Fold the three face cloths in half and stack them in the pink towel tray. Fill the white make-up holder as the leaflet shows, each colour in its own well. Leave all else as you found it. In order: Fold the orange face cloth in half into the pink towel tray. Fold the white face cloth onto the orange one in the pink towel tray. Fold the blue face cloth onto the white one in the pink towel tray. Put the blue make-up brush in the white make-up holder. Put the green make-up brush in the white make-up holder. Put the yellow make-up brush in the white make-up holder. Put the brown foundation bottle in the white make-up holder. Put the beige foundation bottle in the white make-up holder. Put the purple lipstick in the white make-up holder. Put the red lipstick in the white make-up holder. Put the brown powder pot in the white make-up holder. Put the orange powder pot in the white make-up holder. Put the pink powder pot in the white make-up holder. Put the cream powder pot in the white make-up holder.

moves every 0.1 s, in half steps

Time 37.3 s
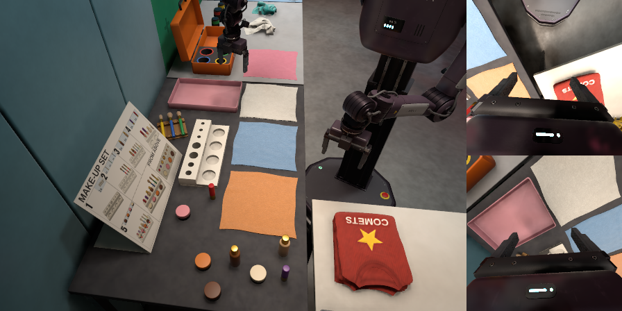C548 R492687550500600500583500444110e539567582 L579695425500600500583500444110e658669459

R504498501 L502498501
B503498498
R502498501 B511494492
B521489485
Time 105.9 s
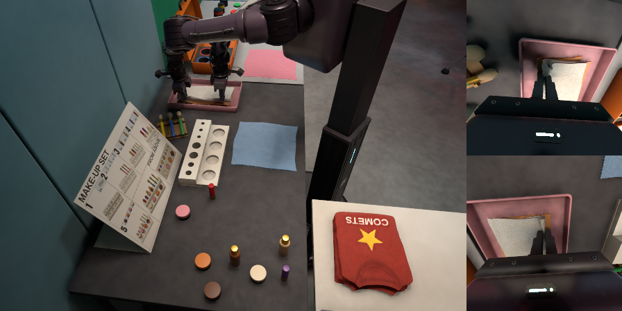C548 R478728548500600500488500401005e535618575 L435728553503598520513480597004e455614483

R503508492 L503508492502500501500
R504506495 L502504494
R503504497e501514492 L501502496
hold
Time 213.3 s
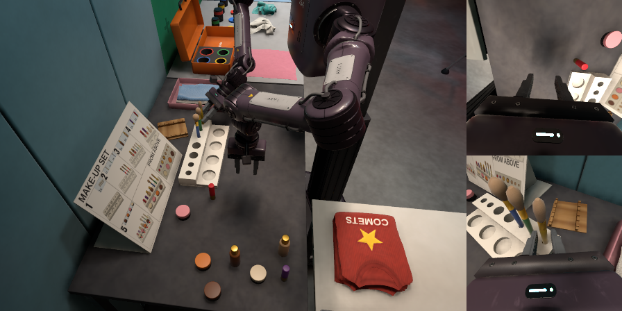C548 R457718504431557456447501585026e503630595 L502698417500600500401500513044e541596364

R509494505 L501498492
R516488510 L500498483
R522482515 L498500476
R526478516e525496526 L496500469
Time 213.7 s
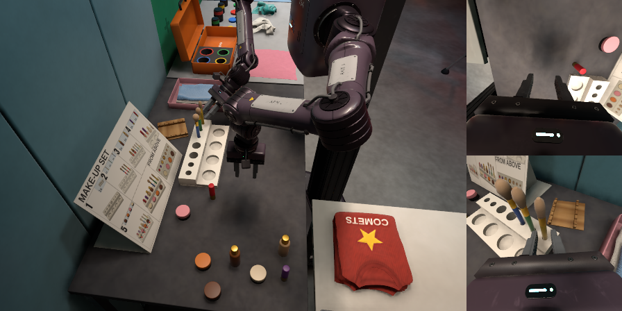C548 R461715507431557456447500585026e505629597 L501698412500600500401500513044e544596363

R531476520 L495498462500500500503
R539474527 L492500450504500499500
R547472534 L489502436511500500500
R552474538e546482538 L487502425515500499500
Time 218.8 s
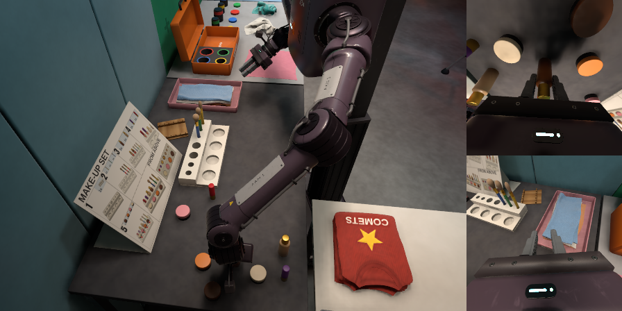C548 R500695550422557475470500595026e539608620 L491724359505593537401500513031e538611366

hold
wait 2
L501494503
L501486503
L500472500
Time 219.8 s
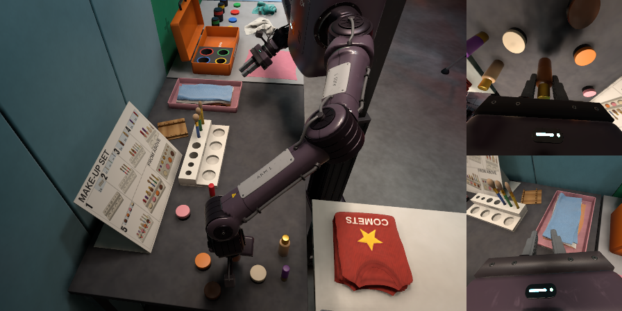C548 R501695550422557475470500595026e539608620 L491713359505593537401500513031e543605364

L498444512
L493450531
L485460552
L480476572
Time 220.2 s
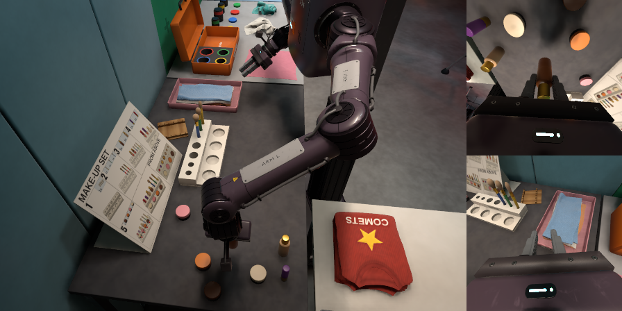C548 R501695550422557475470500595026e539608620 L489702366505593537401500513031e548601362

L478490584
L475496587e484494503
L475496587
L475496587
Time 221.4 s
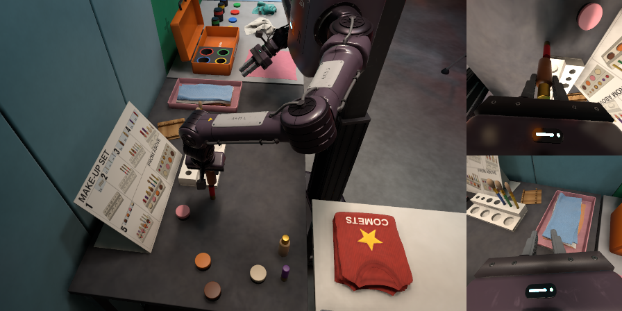C548 R500695550422557475470500595026e539608620 L472701422506593537401501513031e530604369

L474502584
L474506582
L474506582
L474508584
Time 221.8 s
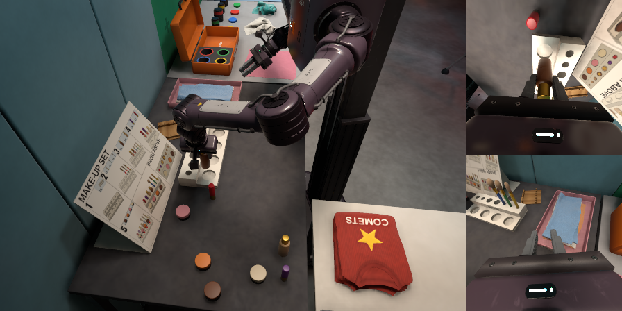C548 R500695550422557475470500595026e539608620 L465702441506593537401501513031e518606378

L474508582
L474508582
L474508582e451510559
L474506582
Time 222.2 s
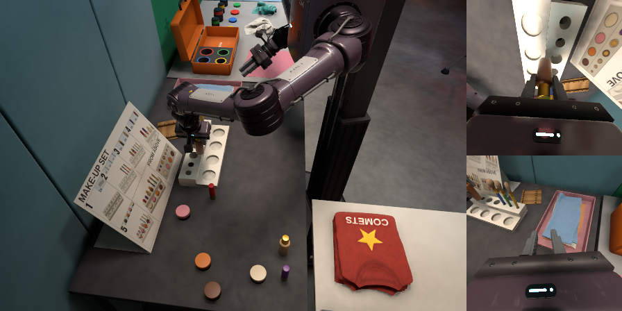C548 R500695551422557475470500595026e539608620 L459705460506593537401501513031e507610390

L476504578
L482508562
L489514536
L496518516
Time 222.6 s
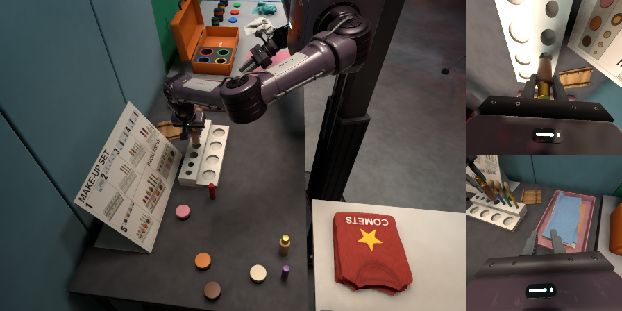C548 R500695551422557475470501595026e540608620 L454707474506593537401501513031e500613401

L501518503
L503512497
L503506497
hold
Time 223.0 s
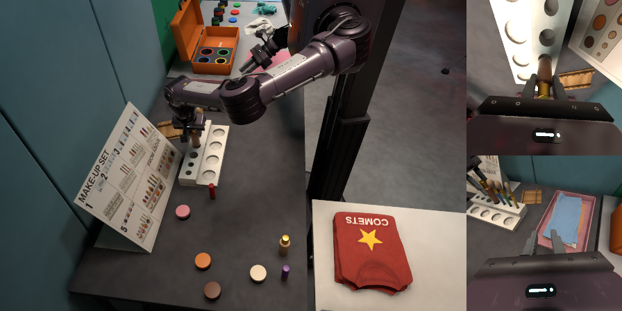C548 R500695551422557475470501595026e540608620 L454710475505593537401500513031e500614402

hold
hold
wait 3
L502498494
hold
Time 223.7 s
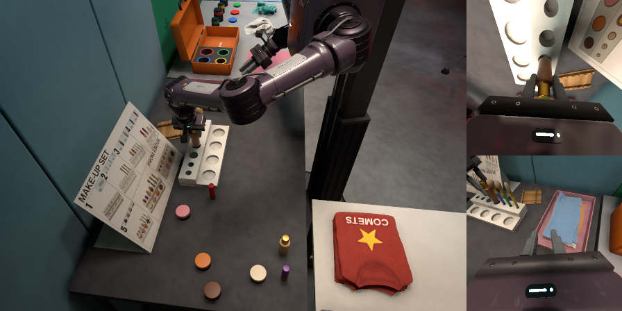C548 R500695551422557475470501595026e540608620 L454710474505593537401500513031e500614402

hold
hold
L501502496
L502504494
L502504494
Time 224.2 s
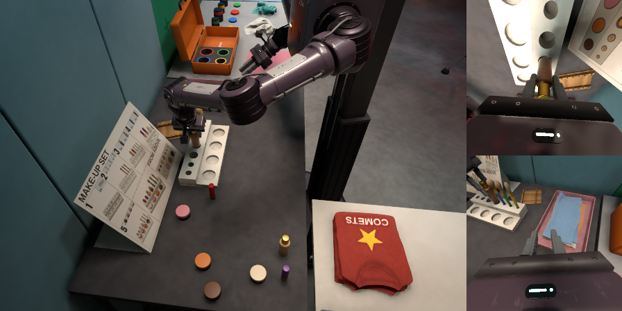C548 R500695551422557475470501595026e540608620 L454711474505593537401501513031e500615402

L501504496
L503504499
L503504499
L503504499
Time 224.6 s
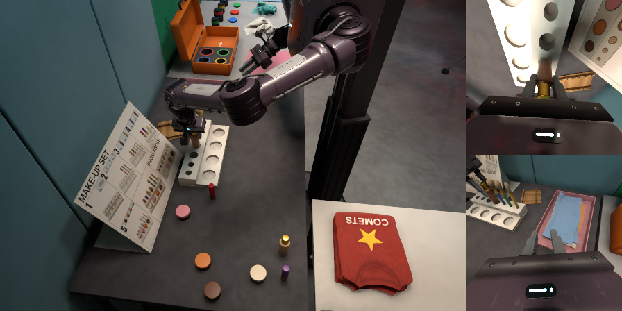C548 R500695551422557475470501595026e540608620 L454712473505593537401501513031e500615402

L503508499
L503510499
L503512497
hold
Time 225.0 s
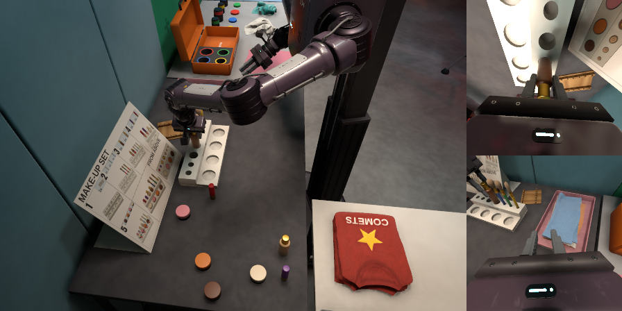C548 R501695551422557475470501595026e539608620 L454712474505593537401500513031e500616402

hold
L502508494
L502504494
L502502494
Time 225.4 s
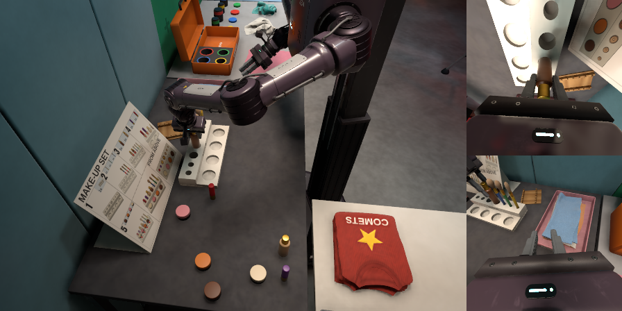C548 R500695551422557475470501595026e539608620 L454712474505593537401500513031e500616402

L501498496
hold
L503498497
hold
hold
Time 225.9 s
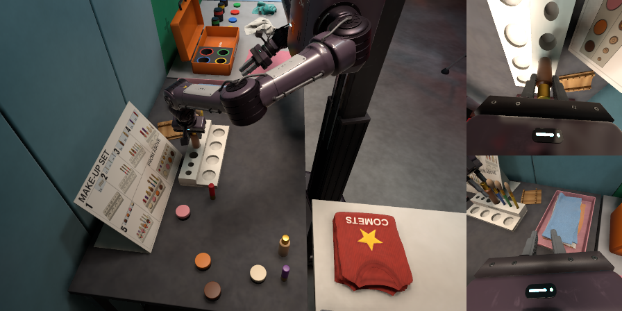C548 R500695551422557475470501595026e540608620 L454712474505593537401501513031e500616402

L502498501
hold
L504496501
hold
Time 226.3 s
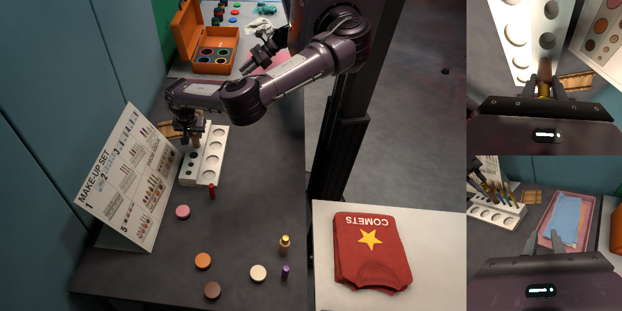C548 R500695551422557475470501595026e540608620 L454712474505593537401500513031e500615402

L503498499
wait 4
L503500499
L503502499
L503504499
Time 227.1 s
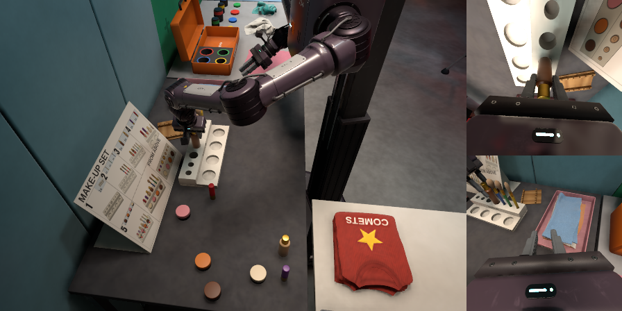C548 R500695551422557475470501595026e540608620 L454713474505593537401500513031e500616402

L503504499
L501504496
L501504496
hold
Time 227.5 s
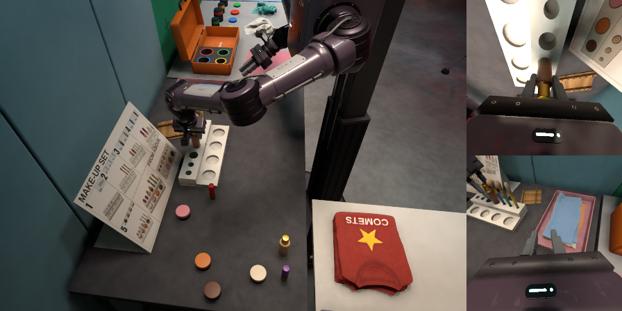C548 R500695551422557475470501595026e540608620 L454714474505593537401501513031e500616402

hold
hold
L503504497
L503512497
L501516496
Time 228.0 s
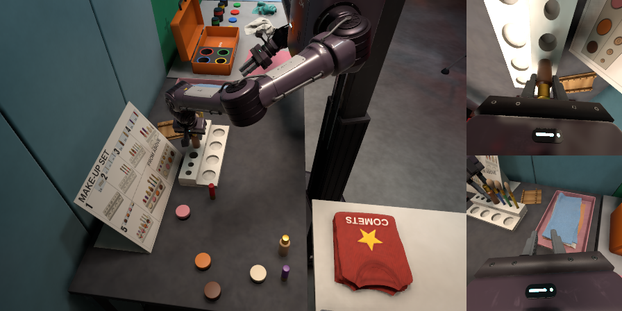C548 R500695551422557475470501595026e540608620 L454715474505593537401500513031e500617403

L501518496
L503518497
L503516497
L501514496
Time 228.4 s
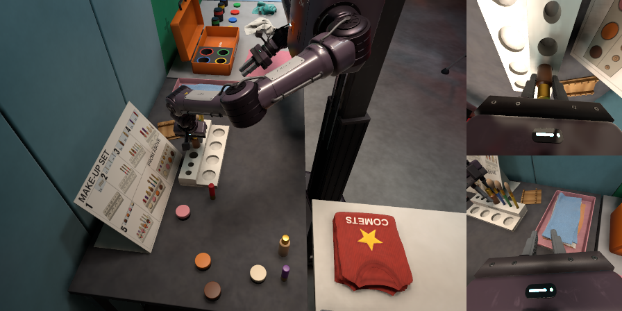C548 R500695551422557475470501595026e540608620 L454719474505593537401500513031e500619404

L501510496
L501506496
L503504497
L503502497
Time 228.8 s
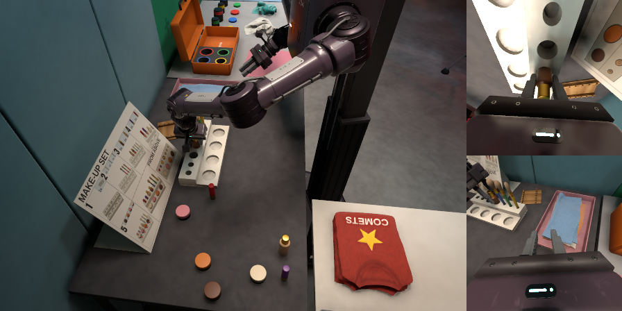C548 R500695551422557475470501595026e540608620 L454721474505593537401500513031e500620405

hold
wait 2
L501500496500500500513
hold
hold
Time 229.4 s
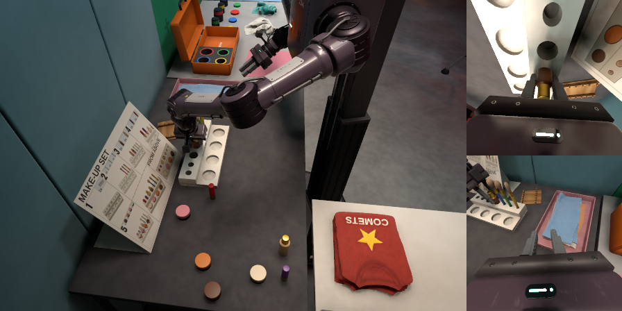C548 R500695551422557475470501595026e540608620 L454722474505592538401500513035e501621405

hold
hold
hold
hold
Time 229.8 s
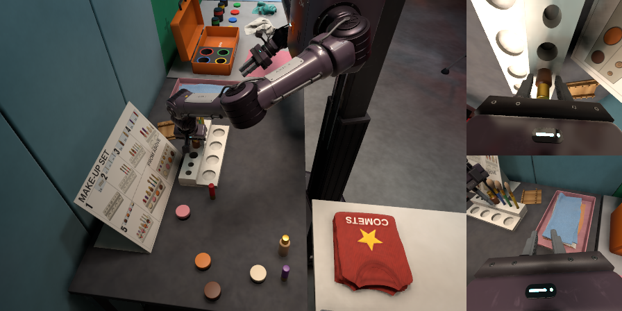C548 R500695551422557475470501595026e540608620 L454722474505593537401501513044e500621405

hold
hold
L503494497
L502488494
L500476489
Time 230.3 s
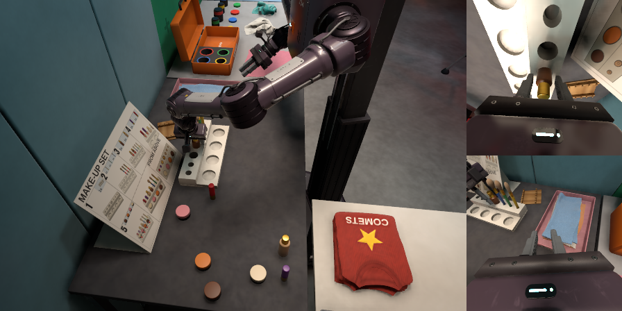C548 R500695551422557475470501595026e540608620 L454721474505593537401500513044e501620404

L499466485e498474489
L501458481e500470483
L504454478500500500503
L510456465
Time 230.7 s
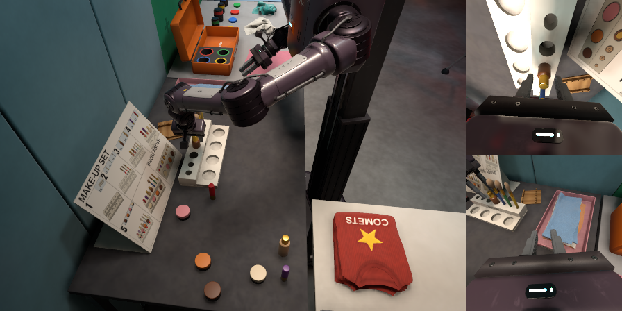C548 R500695551422557475470501595026e539608620 L454712470505593537401500513044e501614400

L522460451
L537472435
L548482422500502500503
L553486417
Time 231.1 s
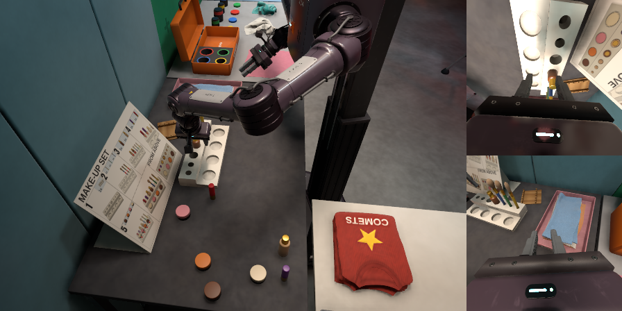C548 R500695551422557475470501595026e539608620 L461706456505593537401500513047e510610386

L555488420500500500500
L553488419
L553488419e561480450
L553490419e563480455
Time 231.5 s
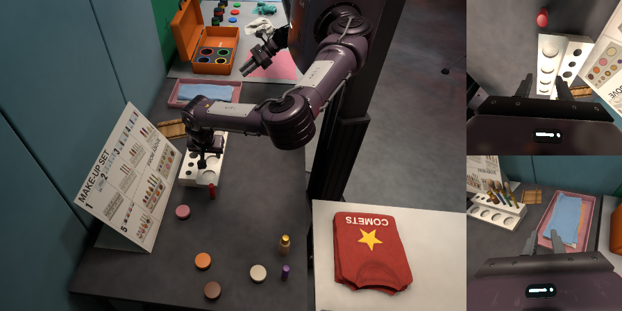C548 R500695551422557475470500595026e539608620 L473703438505593537401500513047e524606373

L555494420e566486460
L555496420e568488465
L554496422e570490470
L554498422e566488475
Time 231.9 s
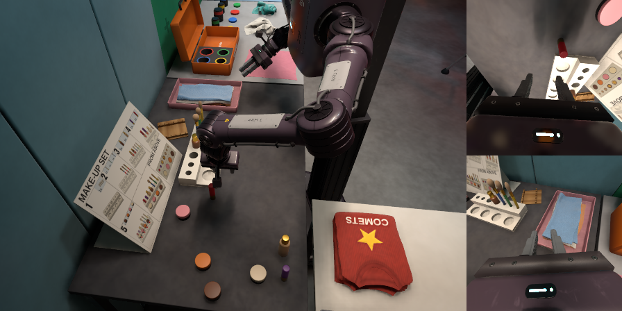C548 R500695550422557475470500595026e540608620 L484702420505593537401500513047e540603364

L556500422
L556500422
L557502421
L557504421
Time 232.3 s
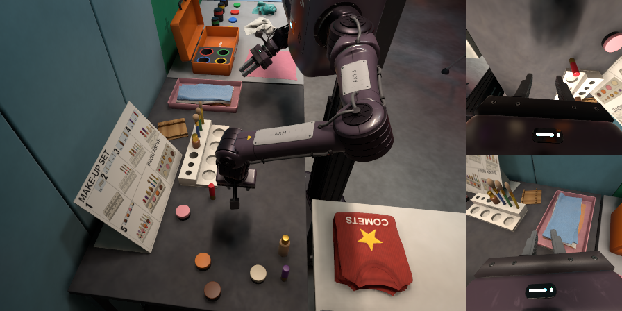C548 R501695550422557475470500595026e539608620 L497702402505593537401500513047e556601361

L556504422
L556502422
L554500422
L553500424
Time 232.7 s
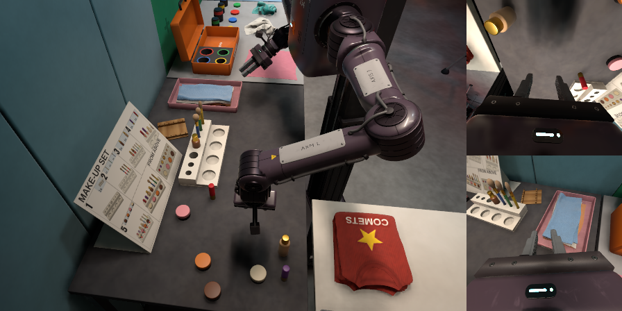C548 R501695550422557475470500595026e539608620 L509703385505593537401500513047e569600360

L556502422
L556502422
L555502424
L551510431
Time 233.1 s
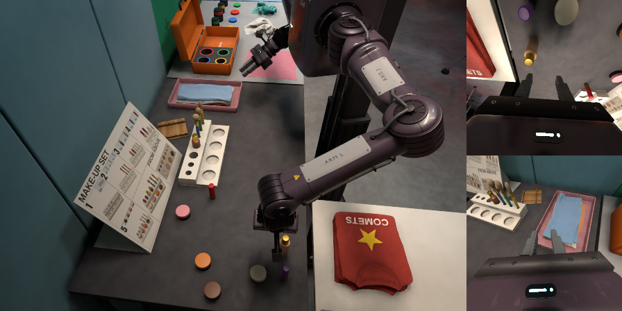C548 R501695550422557475470500595026e539608620 L521703367505593537401500513047e577599361

L545518446
L529524474
L513528500
L503522510
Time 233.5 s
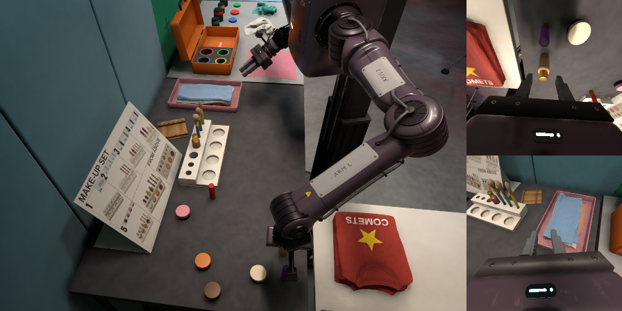C548 R501695550422557475470500595026e539608620 L527709360505593537401500513047e577599361

L502512507
hold
hold
hold
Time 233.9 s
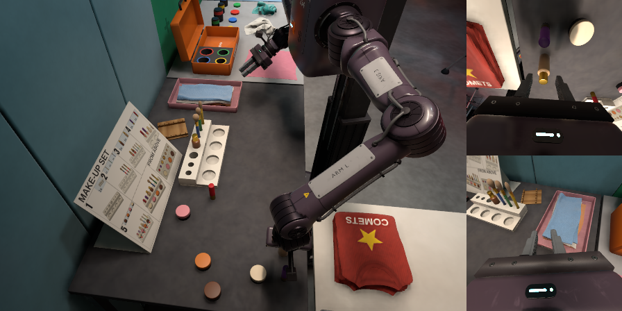C548 R500695550422557475470500595026e539608620 L527711361505593537401500513047e577599361

hold
hold
L500498506
hold
hold
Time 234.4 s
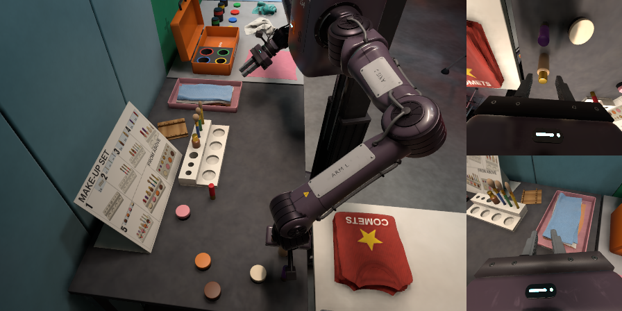C548 R500695550422557475470500595026e539608620 L527711361505593537401500513047e577599361

hold
L501502503
L501506503
L502510505
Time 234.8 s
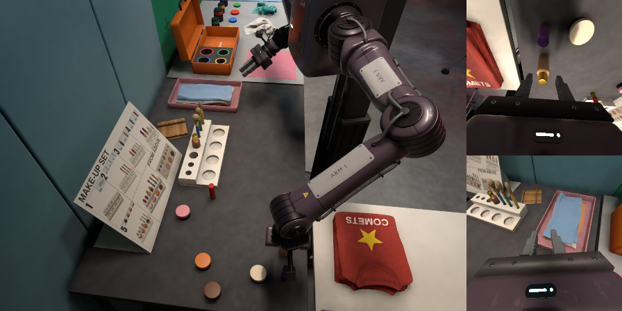C548 R501695550422557475470500595026e539608620 L527712362505593537401500513047e576600361

L505516508
L505522510
L504524512
L502526511499500502500
